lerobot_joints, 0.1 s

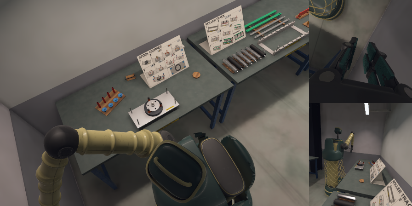R joints 142 1 15 112 -5 -33 -95, 664 -72 1027, -6 12 -99, 94 35 -1, 25. Torso joints 707. Base. Camera 155 193 2289, -12 -55 -83, -93 36 -11
{"j1.pos": 142.0, "j2.pos": 1.0, "j3.pos": 15.1, "j4.pos": 112.1, "j5.pos": -5.2, "j6.pos": -33.1, "j7.pos": -94.6, "grip.pos": 23, "t1.pos": 707.1, "forward.pos": 0.0, "left.pos": 0.0, "turn_left.pos": 0.0}

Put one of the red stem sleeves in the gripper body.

{"j1.pos": 142.1, "j2.pos": 1.0, "j3.pos": 15.1, "j4.pos": 112.3, "j5.pos": -5.2, "j6.pos": -33.0, "j7.pos": -94.6, "grip.pos": 23, "t1.pos": 707.1, "forward.pos": 0.0, "left.pos": 0.0, "turn_left.pos": -6.5}
